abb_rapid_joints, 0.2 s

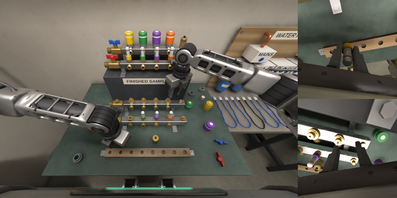R joints 72 33 -75 94 75 -95 31, 468 -130 954, 1 1 -100, 46 -89 0, 36. L joints 75 42 -108 136 61 -79 73, 252 126 875, 0 0 -100, -42 -91 0, 23. Torso joints 462. Base. Head 0 50. Camera 117 0 1330, 64 0 -77, 0 -100 0
T_ROB_R: MoveAbsJ [72.0,32.8,-75.5,94.1,74.8,-94.6,31.4], vmax, fine, tool0;
T_ROB_R: g_MoveTo 36.0;
T_ROB_L: MoveAbsJ [74.7,42.0,-108.2,135.5,60.9,-78.9,73.2], vmax, fine, tool0;
T_ROB_L: g_MoveTo 23.4;
Set_torso [461.9];
Set_base [0.0,0.0,0.0];
Set_head [0.0,50.1];

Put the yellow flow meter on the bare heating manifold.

T_ROB_R: MoveAbsJ [72.6,39.3,-74.3,92.5,76.1,-93.0,19.0], vmax, fine, tool0;
T_ROB_R: g_MoveTo 41.0;
T_ROB_L: MoveAbsJ [79.6,39.6,-103.1,127.7,71.1,-79.4,65.7], vmax, fine, tool0;
T_ROB_L: g_MoveTo 0.3;
Set_base [-0.1,0.0,0.0];
Set_head [0.0,49.9];
